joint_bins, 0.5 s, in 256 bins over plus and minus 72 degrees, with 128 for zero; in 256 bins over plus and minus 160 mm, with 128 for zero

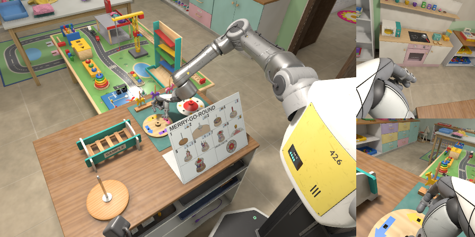R joints 2 88 -39 96 -154 27 -62, 477 -604 98, 33 25 -91, 60 -80 0, 27, tips 15 21 122, 16 81 124, 7 47 80, -11 43 71. L joints 66 58 -28 99 -107 83 -84, 658 137 559, 13 -73 -67, -86 -42 30, 104, tips 9 10 133, 25 -112 135, 7 -113 135, -11 -113 131. Torso joints 846. Base. Camera 540 265 1009, -13 -67 -73, -99 16 3

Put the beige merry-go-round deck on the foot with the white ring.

122 120 134 120 127 123 120 72 128 128 128 128 128 128 128 128 128 128 128 128 128 128 128 128 128 128 128 255 128 128 128 128 128 128 128 128 128 128 128 128 129 128 128 128
